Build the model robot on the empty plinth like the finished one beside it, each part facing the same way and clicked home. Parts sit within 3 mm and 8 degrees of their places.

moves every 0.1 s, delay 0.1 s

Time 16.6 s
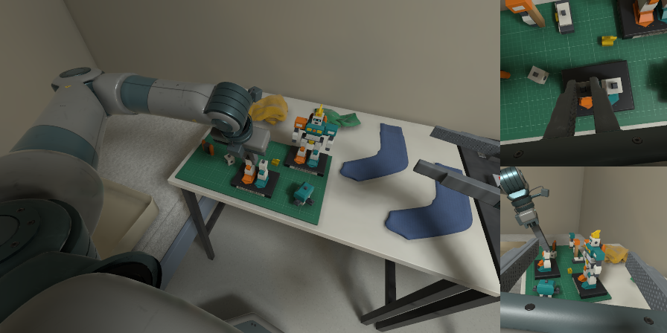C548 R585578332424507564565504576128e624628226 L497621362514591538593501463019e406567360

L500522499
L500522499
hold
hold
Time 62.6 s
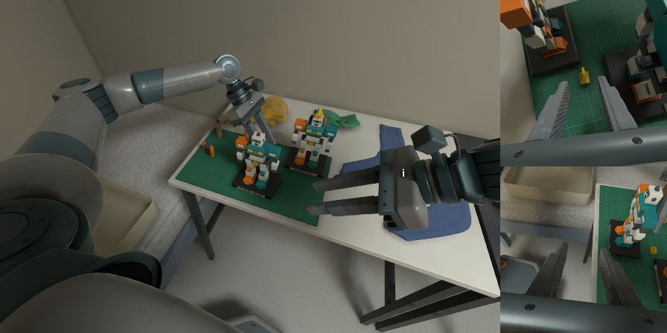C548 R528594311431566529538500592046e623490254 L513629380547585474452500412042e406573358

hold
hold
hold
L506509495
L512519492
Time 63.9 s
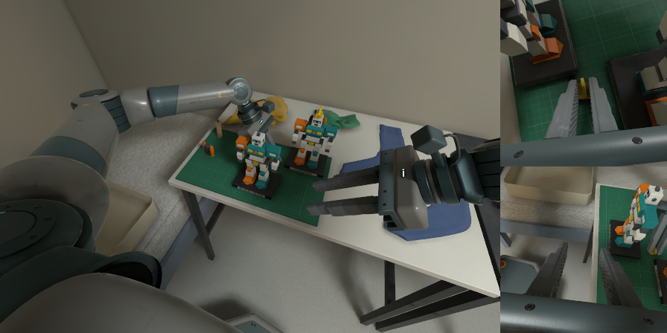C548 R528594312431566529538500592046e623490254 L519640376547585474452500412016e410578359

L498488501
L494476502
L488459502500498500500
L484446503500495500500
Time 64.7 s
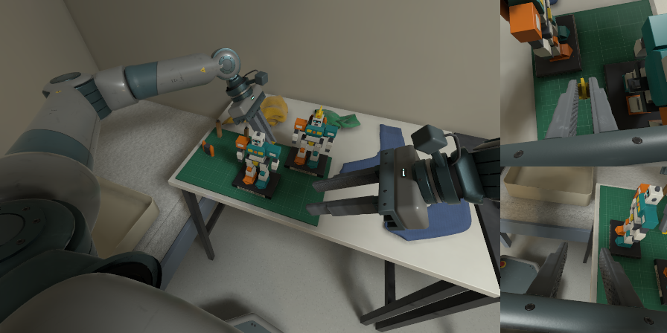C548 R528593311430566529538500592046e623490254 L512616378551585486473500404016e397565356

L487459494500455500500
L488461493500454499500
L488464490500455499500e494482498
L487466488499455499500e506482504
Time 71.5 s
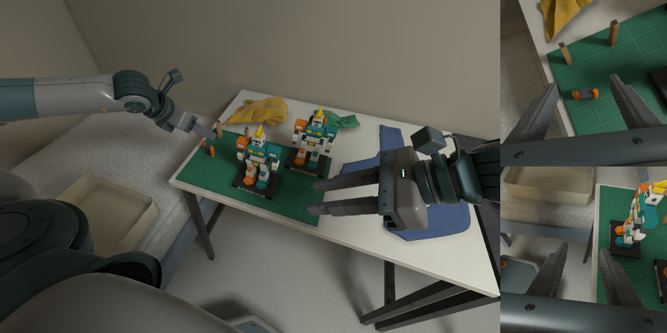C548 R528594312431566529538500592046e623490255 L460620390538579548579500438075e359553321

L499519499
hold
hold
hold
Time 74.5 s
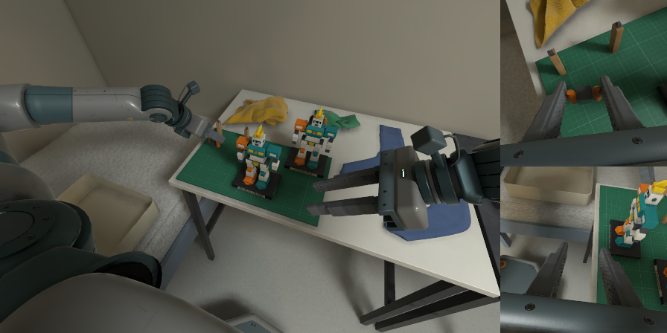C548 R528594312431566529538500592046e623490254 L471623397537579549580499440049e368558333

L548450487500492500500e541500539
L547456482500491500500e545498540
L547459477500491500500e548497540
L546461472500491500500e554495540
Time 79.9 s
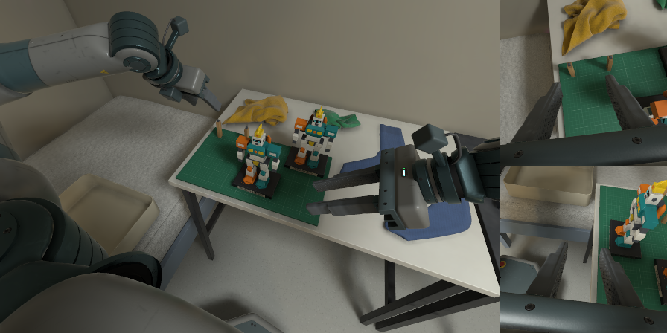C548 R528593312431566529538500592046e624490254 L464589385524579557592500461064e366550331

L488499494
hold
hold
hold
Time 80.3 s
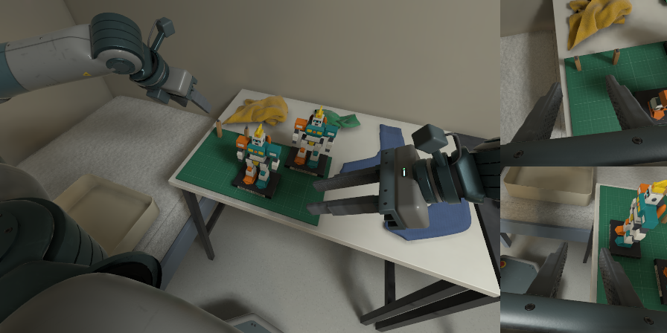C548 R528593312431566529538500592046e624490254 L460589384524579557592500461064e363550327

hold
hold
hold
hold
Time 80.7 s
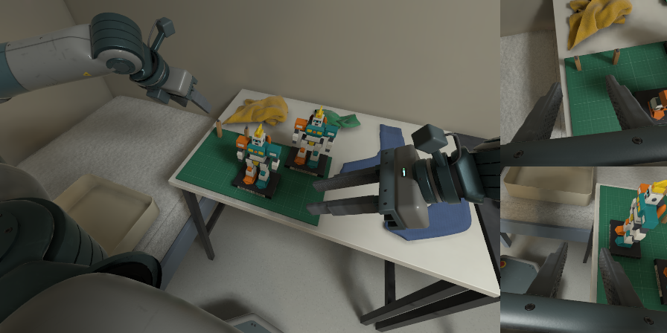C548 R528593312431566529538500592046e624490254 L460589384524579557592500461064e363550327

hold
hold
hold
hold
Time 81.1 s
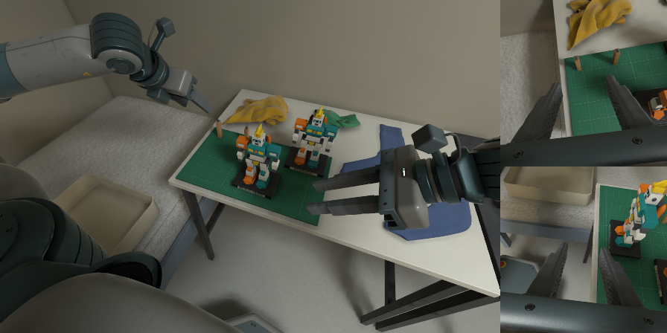C548 R528593312431566529538500592046e624490254 L460589384524579557592500461064e363550327

done
